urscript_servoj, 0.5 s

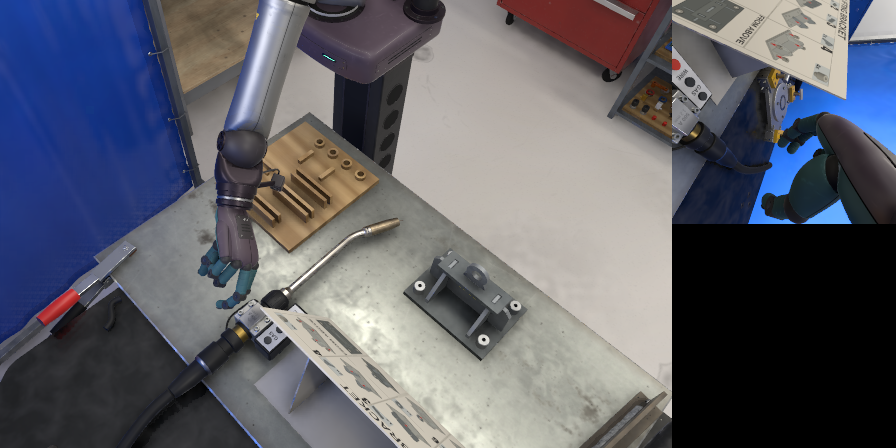R joints -36 51 -14 95 -32 -25 -25, 638 298 204, 70 -13 -70, 18 98 0, 57, tips 15 11 124, 24 83 126, 6 83 125, -10 40 66, -21 39 60. Torso joints 805. Base. Camera 848 745 1072, -42 -37 -83, -70 72 3
servoj([-0.6368, 0.8848, -0.2403, 1.6513, -0.5614, -0.4398, -0.4411])
rq_move(103)
set_thumb([0.015, 0.011, 0.124])
set_index([0.024, 0.083, 0.126])
set_middle([0.006, 0.083, 0.125])
set_ring([-0.010, 0.040, 0.066])
set_little([-0.021, 0.039, 0.060])
set_torso([0.805])
set_base([0.000, 0.000, 0.0000])

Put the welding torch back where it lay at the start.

servoj([-0.6398, 0.8648, -0.2377, 1.6674, -0.5665, -0.4280, -0.4385])
set_index([0.024, 0.083, 0.125])
set_middle([0.006, 0.084, 0.125])
set_little([-0.021, 0.039, 0.059])
set_base([0.000, 0.000, -0.0001])
